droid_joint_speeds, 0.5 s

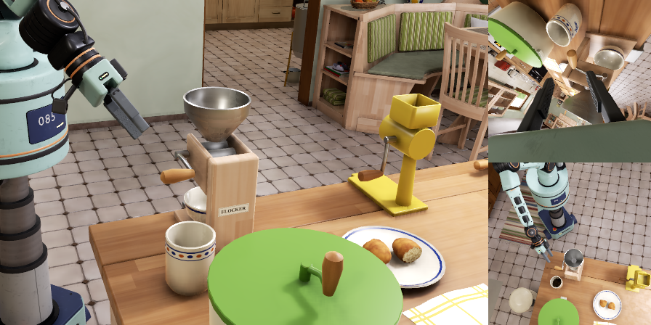R joints 64 42 36 103 -129 -10 34, 635 -323 240, 70 4 -71, -59 58 -56, 50. Torso joints 298. Camera 1082 -1070 609, -29 85 -44, 93 35 6

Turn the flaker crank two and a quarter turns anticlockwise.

done
